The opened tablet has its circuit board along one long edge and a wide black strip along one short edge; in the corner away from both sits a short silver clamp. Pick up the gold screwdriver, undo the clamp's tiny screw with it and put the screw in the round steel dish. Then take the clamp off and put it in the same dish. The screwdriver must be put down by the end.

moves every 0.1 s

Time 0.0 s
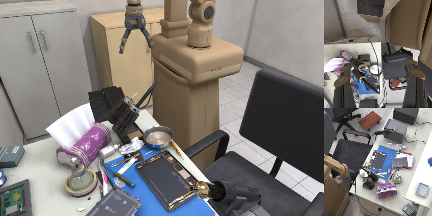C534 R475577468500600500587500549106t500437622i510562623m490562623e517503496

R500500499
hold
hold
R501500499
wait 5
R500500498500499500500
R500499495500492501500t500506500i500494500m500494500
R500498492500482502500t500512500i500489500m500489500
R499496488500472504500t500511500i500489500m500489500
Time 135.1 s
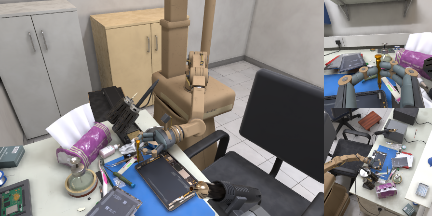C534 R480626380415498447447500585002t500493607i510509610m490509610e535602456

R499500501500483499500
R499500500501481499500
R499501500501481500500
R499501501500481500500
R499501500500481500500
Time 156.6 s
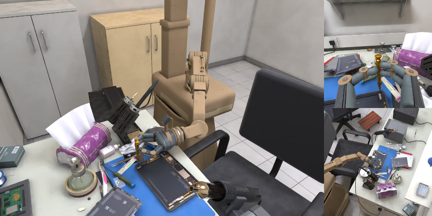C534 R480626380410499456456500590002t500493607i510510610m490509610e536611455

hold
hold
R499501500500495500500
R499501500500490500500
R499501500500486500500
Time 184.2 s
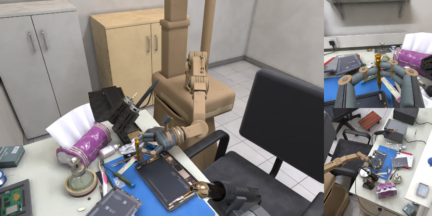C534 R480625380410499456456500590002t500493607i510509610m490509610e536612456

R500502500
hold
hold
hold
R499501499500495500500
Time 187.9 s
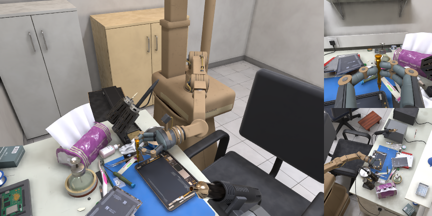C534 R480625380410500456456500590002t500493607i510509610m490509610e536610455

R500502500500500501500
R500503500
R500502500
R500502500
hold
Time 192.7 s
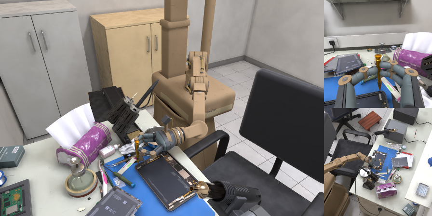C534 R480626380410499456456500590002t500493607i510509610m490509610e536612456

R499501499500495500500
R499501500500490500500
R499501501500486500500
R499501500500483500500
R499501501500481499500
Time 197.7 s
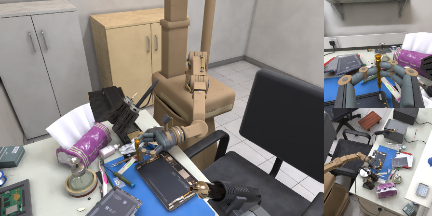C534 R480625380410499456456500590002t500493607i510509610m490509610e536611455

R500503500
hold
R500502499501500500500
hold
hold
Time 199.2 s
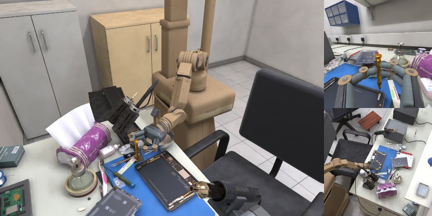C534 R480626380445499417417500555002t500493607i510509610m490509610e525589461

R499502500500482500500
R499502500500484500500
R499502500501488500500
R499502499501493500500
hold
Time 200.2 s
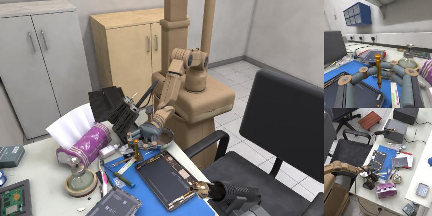C534 R480625380460499408408500540002t500493607i510509610m490509610e519587464

R501498498500523501500
R501499498500529500500
R502500498500531500500
R503500499500530500500
R503501499500524500500
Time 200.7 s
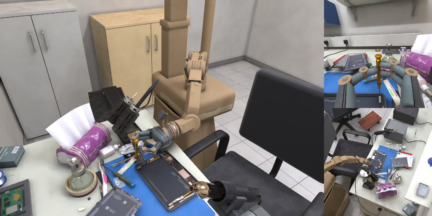C534 R480624379418498443443500582002t500493607i510509610m490509610e532596457

R502502499500518500500
R501502500500513500500
hold
R501500500500501500500
hold
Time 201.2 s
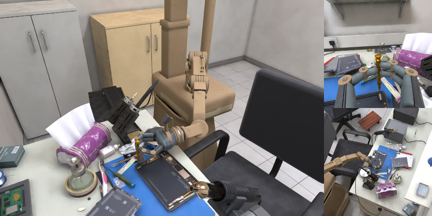C534 R480625380410499456456500590002t500493607i510509610m490509610e536611455

R500500500
hold
hold
R499500499
R499501499
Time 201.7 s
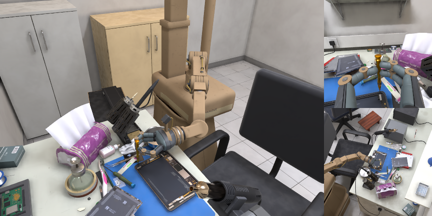C534 R480625380410499456456500590002t500493607i510509610m490509610e536611455

R499503500
R499503500
hold
hold
R500501499500495500500
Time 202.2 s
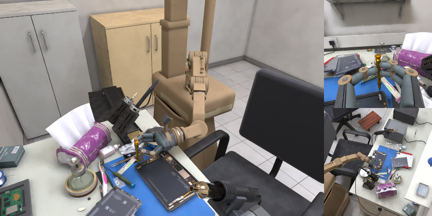C534 R480626380411498455455500589002t500493607i510509610m490509610e536612456

R499501500500490500500
R499501501500486500500
R499501500500483500500
R499501501501481499500
R499501501501481499500
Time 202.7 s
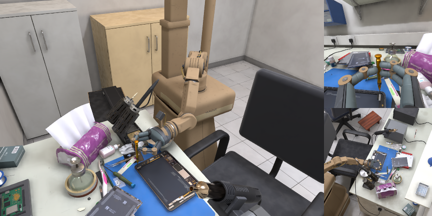C534 R480626380428499430430500572002t500493607i510509610m490509610e531593458

R498501501500481500500
R498501500500481500500
R499501500500481500500
R499501500500482500500
R499501500500484500500
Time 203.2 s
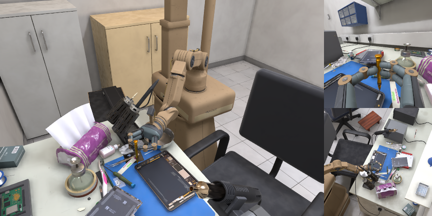C534 R480626380456499410410501544002t500493607i510509610m490509610e521588463

R500502500501488500500
R500502499501493501500
hold
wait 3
Rm500488494
hold
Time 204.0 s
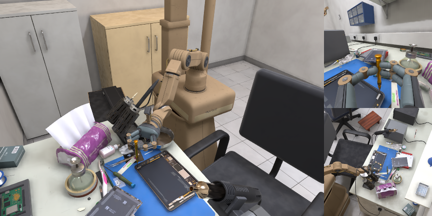C534 R480626380465499406406500535002t500493607i510509610m490509610e517588465

hold
hold
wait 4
R500499499
R500497499500502500500
R500496498499508500500
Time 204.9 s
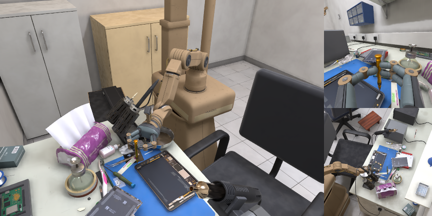C534 R480625380464499407407500536002t500493607i510509610m490509610e517587465

R501497498499516501500
R502498498500523501500
R502499498500528500500
R502500498500531500500
R502501499500531500500
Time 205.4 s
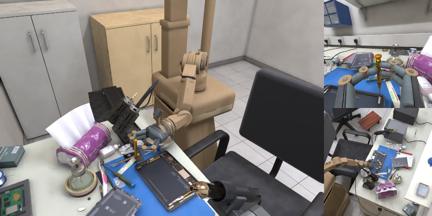C534 R479624379427498431431500573002t500493607i510509610m490509610e530592459

R503502499500524500500
R503502499500517500500
R502501500500512500500
R501501500500506499500
R500501500
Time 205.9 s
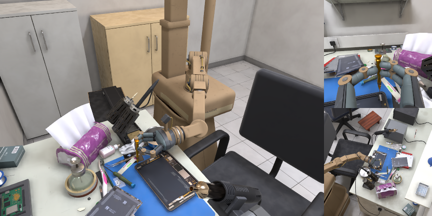C534 R480625380410499456456500590002t500493607i510509610m490509610e536610455

R500500500
hold
hold
R500501500
R500502500
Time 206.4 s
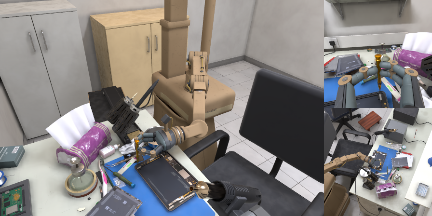C534 R480625380410499456456501590002t500493607i510509610m490509610e536611455

R500502500501500501500
R500502500
R500502500500500500500
hold
hold
hold
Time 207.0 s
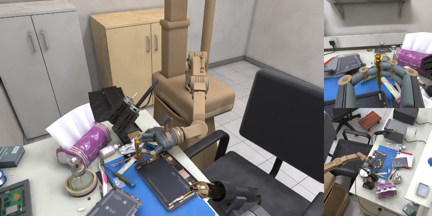C534 R480626380410498456456500590002t500493607i510509610m490509610e536611455

R500501499500496500500
R499501500500490500500
R498501501500485500500
R499501501500483500500
R499501501501482499500
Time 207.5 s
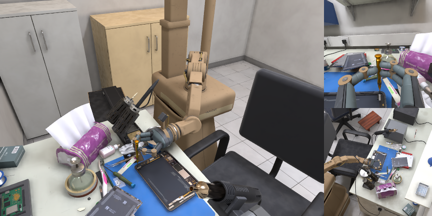C534 R480626380421498439439500579002t500493607i510509610m490509610e532596457

R499501500501481499500
R499501500500481500500
R499501500500481500500
R499501500500481500500
R499501500500482500500
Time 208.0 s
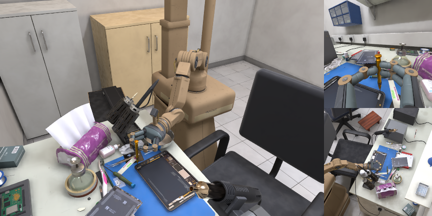C534 R480626380445499417417500555002t500493607i510509610m490509610e523588462

R499502500501484500500
R499502500501488500500
R499502499500493500500
hold
hold
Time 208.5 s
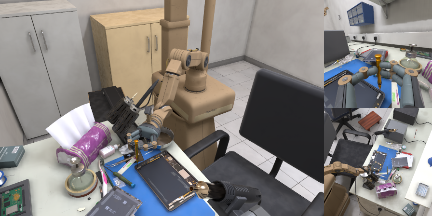C534 R480626380464499407407500536002t500493607i510509610m490509610e517588465

hold
hold
hold
hold
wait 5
R500499499
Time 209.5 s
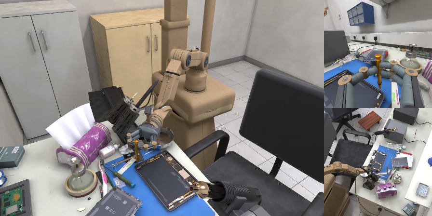C534 R480626380465499407407500535002t500493607i510509610m490509610e517588465

R500497499500502501500
R500496498500508501500
R501497498500516500500
R502498498499523500500
R502499498499528501500
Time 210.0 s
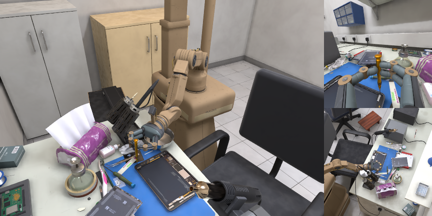C534 R480624380445499416416500555002t500493607i510509610m490509610e524587462

R501500498500531501500
R502501498500531500500
R503502499500524500500
R502502499501518500500
R501501500500512500500
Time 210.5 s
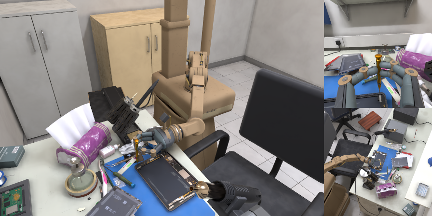C534 R480625379412498452452500588002t500493607i510509610m490509610e535605456

R502501501500505499500
R500500500500502500500
hold
hold
R500500500
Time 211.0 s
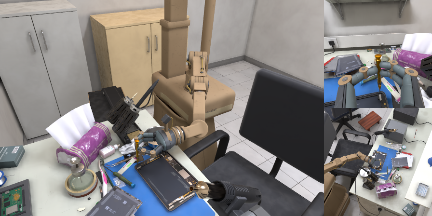C534 R480625380410499456456500590002t500493607i510509610m490509610e536612455

hold
hold
R500501499
R501502499
R501503499
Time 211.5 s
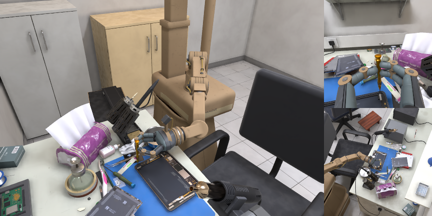C534 R480625380410499456456500590002t500493607i510509610m490509610e536613456

R500503500
hold
hold
hold
R499502499500495500500
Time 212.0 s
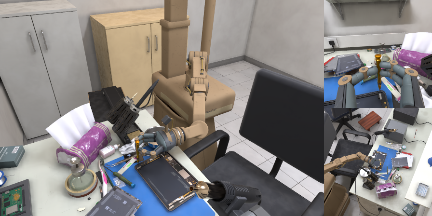C534 R480626380410498456456500590002t500493607i510509610m490509610e536614456

R499501499500489500500
R499501501500485499500
R499501501500483499500
R499501501501482500500
R499502501501481500500
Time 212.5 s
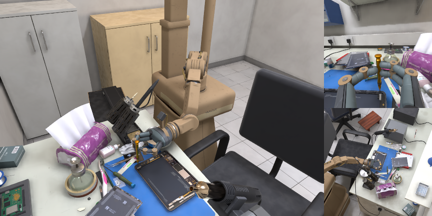C534 R480626379426498433433500574002t500493607i510509610m490509610e531594458

R498502500500481500500
R498502500500481499500
R498501500500481499500
R499502500500481500500
R499502500500484500500
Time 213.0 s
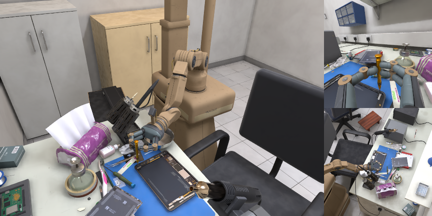C534 R480626380454499411411500546002t500493607i510509610m490509610e521588463

R499502500501488500500
R499502499501493501500
hold
R500502499500500500500
hold
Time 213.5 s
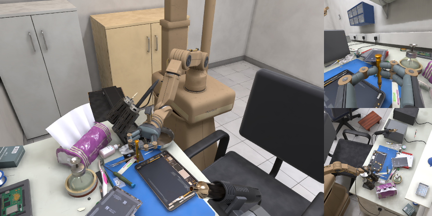C534 R480626380465499407407500535002t500493607i510509610m490509610e517588465

hold
hold
hold
hold
hold
hold
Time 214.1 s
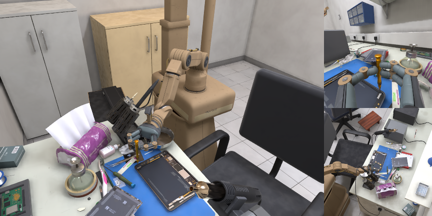C534 R480626380464499407407500536002t500493607i510509610m490509610e517588465

hold
hold
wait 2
R499499498
R499497498500501500500
R500497498499508501500
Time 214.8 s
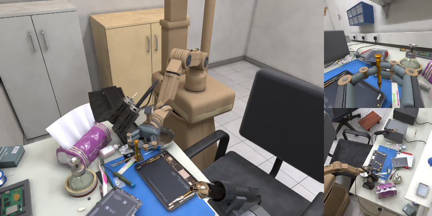C534 R480625379462499407407500538002t500493607i510509610m490509610e517587465

R501497499499516501500
R502498498500523500500
R502499498500529500500
R502500498500531501500
R502500498500530500500
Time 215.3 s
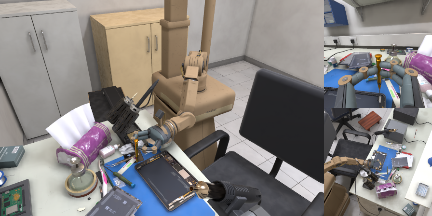C534 R480624379427498431431500573002t500493607i510509610m490509610e530592459

R502501499500524499500
R502502500500518500500
R501502500500512500500
R501502500500506500500
hold
